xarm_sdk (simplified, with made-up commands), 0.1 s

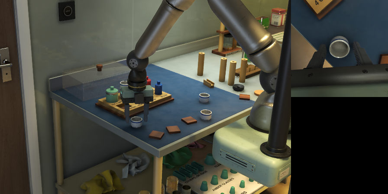R 457 220 30, 0 0 -100, -50 -87 0, 56. Camera -627 1219 738, 66 -64 -39, -68 -73 3
arm.set_servo_cartesian([457.1, 219.7, 30.3, 180.0, 0.1, -30.1])
arm.set_gripper_position(436)

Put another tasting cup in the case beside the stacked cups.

arm.set_servo_cartesian([457.1, 219.7, 30.3, 180.0, 0.1, -30.0])
arm.set_gripper_position(289)
